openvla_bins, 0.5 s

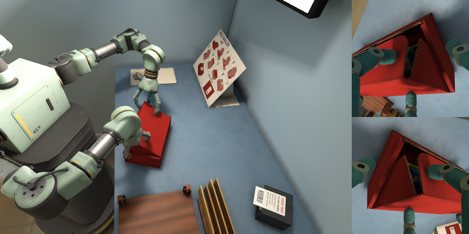R -177 104 876, -10 38 92, 20 -90 40, 84, tips 0 -57 147, 30 15 147, -52 28 148. L -142 -51 1019, -21 85 49, 11 -48 87, 83, tips 0 58 147, 27 -12 144, -53 -29 149. Base. Camera 870, 5 -67 -74

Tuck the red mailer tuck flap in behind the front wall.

128 128 128 128 128 128 149 128 128 128 129 129 128 128 128 128 128 128 128 128 128 128 145 128 128 128 130 128 129 132 130 127 128 128 128
